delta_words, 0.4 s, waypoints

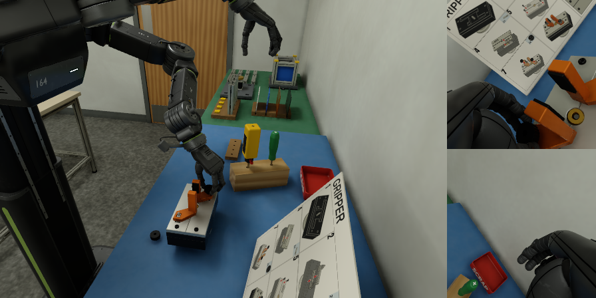R 97 130 726, 1 100 -1, 99 -1 13, 58, tips 12 4 105, 18 74 106, 3 75 106, -11 75 102, -23 77 91. L -29 456 554, 0 100 0, -83 0 55, 20, tips 13 -23 104, 20 -56 106, 5 -56 104, -8 -34 51, -18 -33 46. Base. Camera 570, 1 51 86, 100 -3 0

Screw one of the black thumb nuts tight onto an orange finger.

R right 0 tipaway 0 open 1t500500500i500500500m500500500r500500500l500499500 L right 2 down 1 away 3 cw 45 close 15t501486496i499508498m500505499r500499497l500499497 B500500500
